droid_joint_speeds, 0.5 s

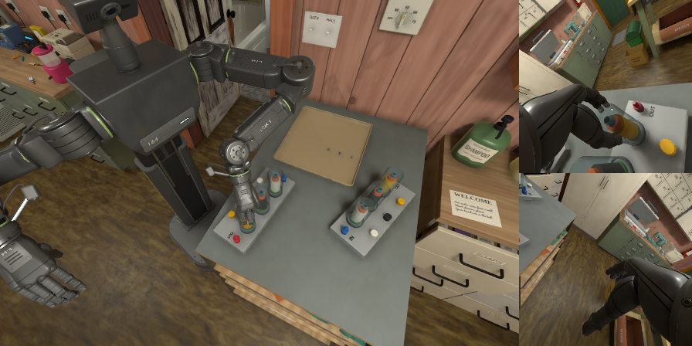R joints 108 113 -80 140 -91 80 -152, 323 -384 1173, 0 0 -100, 100 0 0, 81, tips 13 -10 103, 18 89 104, 3 90 105, -11 90 102, -24 88 86. L joints 90 29 -106 123 44 -64 78, 433 -10 999, 0 0 -100, -86 51 0, 49, tips 13 -9 105, 20 -70 105, 5 -70 105, -8 -34 52, -17 -33 47. Torso joints 798. Base. Camera 697 -198 1651, -41 41 -81, 75 67 -4

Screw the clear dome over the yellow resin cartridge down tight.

[-0.01, 0.01, -0.02, 0.01, -0.02, -0.02, 0.00, 0.00, 0.000, 0.000, 0.000, 0.000, 0.000, 0.000, 0.000, 0.000, 0.000, 0.000, 0.000, 0.000, 0.000, 0.000, 0.000, 0.23, 0.05, -0.28, -0.26, 0.90, 0.88, -1.61, 0.58, 0.000, 0.000, 0.000, 0.000, 0.000, 0.000, 0.000, 0.000, 0.000, -0.002, 0.000, -0.004, -0.001, 0.000, -0.006, 0.006, 0.000, 0.000, 0.000]
